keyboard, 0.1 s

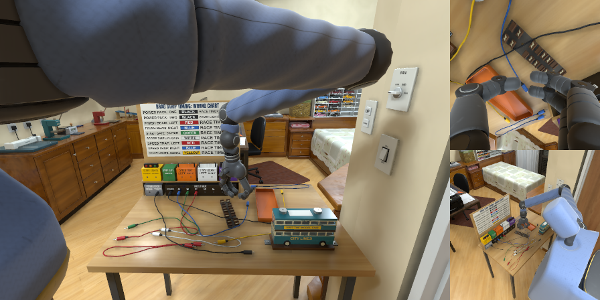R 42 472 792, 11 99 8, -73 3 68, 14, tips 0 -19 158, 15 18 160, -15 17 160. Base. Camera 556, -1 31 95, 100 2 0

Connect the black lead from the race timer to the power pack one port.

> d27 s8 e3
